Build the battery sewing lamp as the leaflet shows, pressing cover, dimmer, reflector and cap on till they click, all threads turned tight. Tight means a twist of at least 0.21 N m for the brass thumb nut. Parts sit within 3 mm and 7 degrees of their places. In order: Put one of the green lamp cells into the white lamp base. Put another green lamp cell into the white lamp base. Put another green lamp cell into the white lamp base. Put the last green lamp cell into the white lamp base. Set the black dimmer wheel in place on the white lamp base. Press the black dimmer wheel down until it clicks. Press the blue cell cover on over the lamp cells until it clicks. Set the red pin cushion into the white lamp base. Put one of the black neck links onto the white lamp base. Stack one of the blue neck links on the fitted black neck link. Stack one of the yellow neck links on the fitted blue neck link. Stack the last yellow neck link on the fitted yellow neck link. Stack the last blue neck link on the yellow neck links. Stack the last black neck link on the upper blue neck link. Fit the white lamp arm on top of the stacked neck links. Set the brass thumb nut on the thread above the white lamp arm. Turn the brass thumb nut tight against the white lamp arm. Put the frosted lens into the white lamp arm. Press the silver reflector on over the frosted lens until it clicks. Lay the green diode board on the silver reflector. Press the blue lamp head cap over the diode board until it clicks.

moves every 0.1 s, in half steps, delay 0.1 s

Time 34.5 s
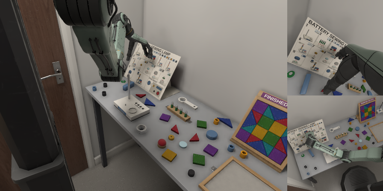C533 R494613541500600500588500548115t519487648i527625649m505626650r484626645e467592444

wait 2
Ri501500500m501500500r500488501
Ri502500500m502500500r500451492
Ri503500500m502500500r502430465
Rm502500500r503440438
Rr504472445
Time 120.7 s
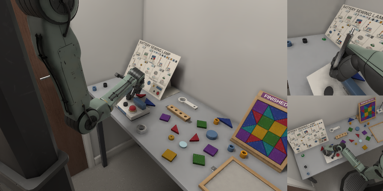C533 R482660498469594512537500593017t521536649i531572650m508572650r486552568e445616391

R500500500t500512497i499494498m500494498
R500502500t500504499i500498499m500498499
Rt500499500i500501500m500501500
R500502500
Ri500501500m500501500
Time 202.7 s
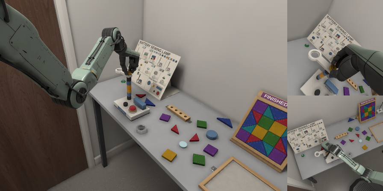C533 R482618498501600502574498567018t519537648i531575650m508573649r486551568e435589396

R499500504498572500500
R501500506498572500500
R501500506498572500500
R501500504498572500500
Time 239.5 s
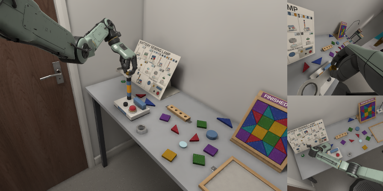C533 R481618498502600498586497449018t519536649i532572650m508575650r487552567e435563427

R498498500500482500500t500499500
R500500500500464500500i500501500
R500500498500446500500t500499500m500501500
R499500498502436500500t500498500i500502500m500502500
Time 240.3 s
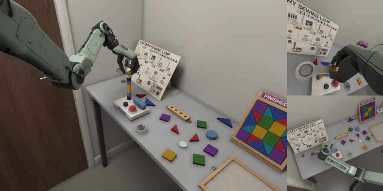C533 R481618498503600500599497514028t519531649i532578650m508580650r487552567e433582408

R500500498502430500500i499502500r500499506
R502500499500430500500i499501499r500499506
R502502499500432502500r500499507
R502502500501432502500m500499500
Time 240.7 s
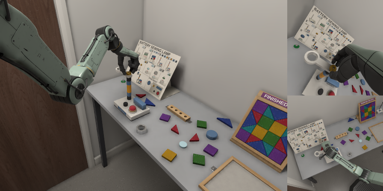C533 R481618498503600501577497563029t519532649i531580650m508580650r487551573e435589397

R502500500501434502500r500498505
R500500500500434502500
R500500500500434500500
R502500500501434502500
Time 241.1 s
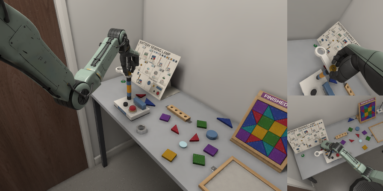C533 R481618498501600502536498593028t519532649i530580650m508579650r487548579e441590393

R502500500500432502500
R502502499500430502500
R502502500499430504500
R502500500499430504500
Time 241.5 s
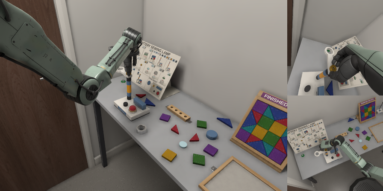C533 R481618498501600503484497599028t519532649i530580650m508579650r487548579e449586396

R502498500500432502500
R502498500500434502500
R500498500500436502500
R500500500498440500500
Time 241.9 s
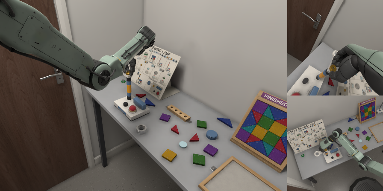C533 R482618498499600502436497577028t519532649i530580650m508579650r487548579e459575406

R500500500498448500500
R500498502500454500500
R500498500500462500500
R500498500500480500500
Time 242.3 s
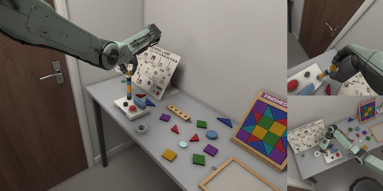C533 R482618498498600502409497541028t519532649i530580650m508579650r487548579e466557419

hold
hold
Ri500501500m500499499
R500500500498504500500t500504500i500497500m500495499
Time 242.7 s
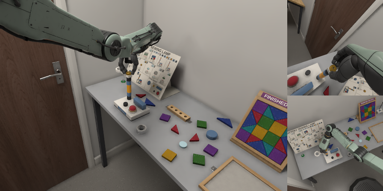C533 R482618498498600501407497536028t519532649i530580650m508579650r487548579e467555419

R500500500498508500500t500505500m500495500
R500500500500512500500
R500500498500526500500t500499500i500496500m500501500
R500502498500540500500
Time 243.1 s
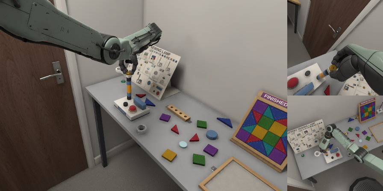C533 R482618498498600501410498544022t519535649i530577650m508576650r487548579e466558418

R499502498500548500500i500496501
R499500498502558500500t501506499i500499500m500496499
R500500500502564500500t501515496i499496498m500492498r500501497
R500502500500568500500t502523493i498492496m500489496r500500496
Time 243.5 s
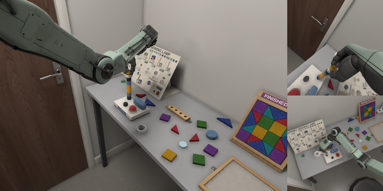C533 R482618498498600502435497576021t519536648i531575650m508576650r487548579e460572408

R500500502500570500500i498490496m499489496
R500500502500570498500r500500497
R500500500500570498500r500500497
R500500500500570500500r500500497
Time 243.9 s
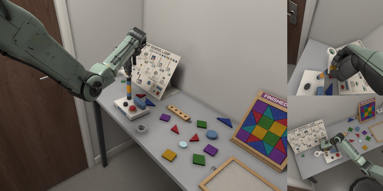C533 R481618498500600502483498599017t520538648i530574649m507574649r487548575e451584398

R500502502500568500500r500501497
R500502502500568498500r500501497
R500500500500568498500
R500500500500566500500r500501497
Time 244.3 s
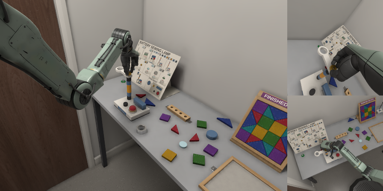C533 R481618498501600502536498593017t520538648i530574649m507574649r487549571e442589393

R500502502500566500500
R500502500500568500500
R502500500498570500500t500520494r500502499
R501502502498570500500
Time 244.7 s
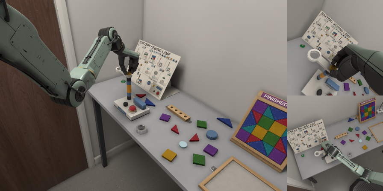C533 R481618498501600502582498558017t520538648i530574649m507574649r487551568e435588398

R500502500499570498500
R500500500498570500500
R502502500498570500500
R502502500500570500500
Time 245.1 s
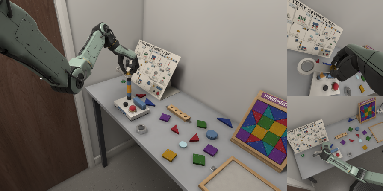C533 R481618498502600500599498514017t519538648i530574649m507574649r487552568e433583406

R500500498500568500500i499492498
R502500499498564500500
R502502500498560500500
R500502498500548500500
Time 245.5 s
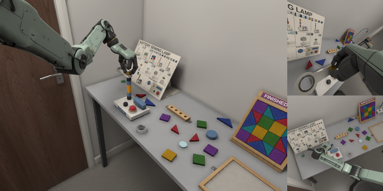C533 R481618499503600499593497463017t519538648i531574649m507574649r487552568e433571420

R500500498500524502500
Rt501518494i498493498r500500499
Rt501520493i498492497m500490495
hold
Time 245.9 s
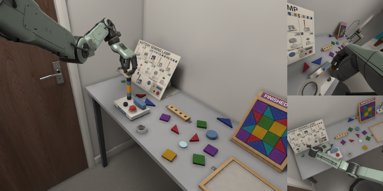C533 R481618499502600498586497448017t519538648i531574649m507574649r487552567e435563427

R500502498500498500500t500512496i499495498m500494497
Rt500502500i500499500m500499500r500500501
R500500498500494500500t500499500i500501500m500501500
R500500498500488500500
R500502498502476500500t500500499i500501500m500501500
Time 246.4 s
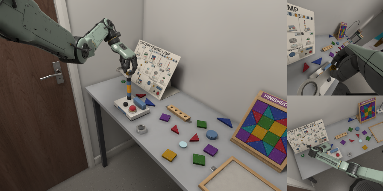C533 R481618498502600498587497450020t519536649i531575649m507574650r487552568e435563427

R500502498502458500500i500501500m500501500
R500500498500442500500t499498500i500503500m500504500
R498500500500434500500t499498500
R500500500500430500500i500501500
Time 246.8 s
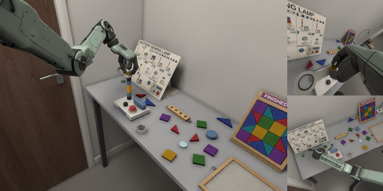C533 R481619498502600499598497478023t520535648i531577649m507576649r487552568e433574417

R500500498500430500500r500499501
R500500498502430500500i500501500r500498505
R500502500502428500500t501500500m501501500r500497508
R502502499502428500500t501499501i500501501r500497508
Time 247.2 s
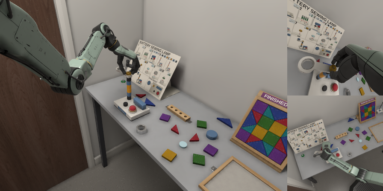C533 R481618498502600500595498532026t519533648i531578649m507579649r487551569e433585404

R502500499502432500500r500499506
R500500500501432502500r500500504
R500500500501432502500
R502500500502432500500
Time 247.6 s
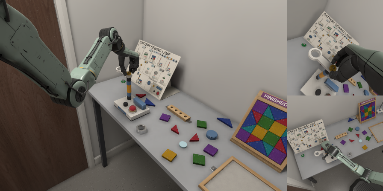C533 R481619498502600501565498576028t520532649i531579650m508580649r487548578e437590394

R502502500500432502500
R500500500500432502500
R500500502501432502500
R501500502501430502500
